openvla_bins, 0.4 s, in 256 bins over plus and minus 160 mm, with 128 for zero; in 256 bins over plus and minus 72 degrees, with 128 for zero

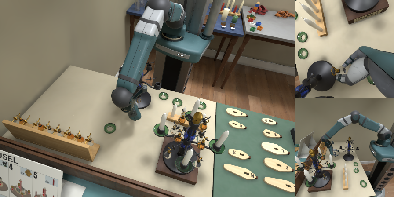R -62 38 889, -8 -28 96, 27 92 29, 13, tips 16 27 124, 16 65 125, 7 44 63. Base. Camera 785, 8 -67 -73

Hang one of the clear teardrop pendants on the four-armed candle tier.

153 112 137 141 120 83 0 128 128 128 128 128 128 128 128 128 128 128 128
